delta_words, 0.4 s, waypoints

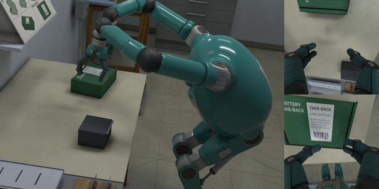R -91 840 1944, -1 100 0, 12 0 99, 55, tips 0 -35 135, 12 37 140, -12 37 140. L -144 814 1688, -18 98 -10, 96 15 -25, 80, tips 0 49 145, 12 -48 147, -12 -48 146. Base. Camera 972, 5 46 88, 99 -11 0

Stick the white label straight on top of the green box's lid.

R right 20 up 30 away 84 tipaway 0 open 24t500487510i500511507m500511507 L right 0 tipaway 0 close 1t500500500i500500500m500500500 B500500500
